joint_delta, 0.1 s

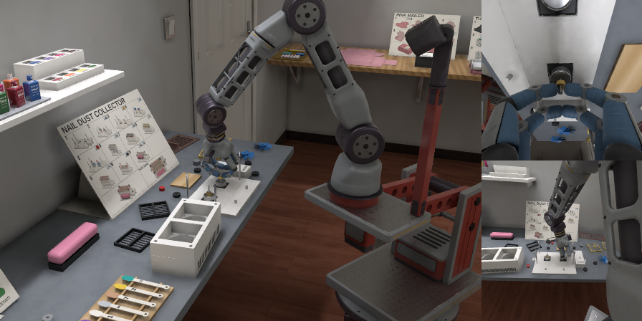R joints 32 22 121 -22 49 41, 635 -281 825, -27 -17 -95, 55 -84 -1, 7, tips 18 -12 131, 18 11 131, -18 6 131, -18 -6 131. Torso joints 276. Base. Camera 1489 954 1530, -55 -73 -40, -80 60 0

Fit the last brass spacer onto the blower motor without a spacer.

R500505502497493504493t500504498i500495497m500496498r500504498
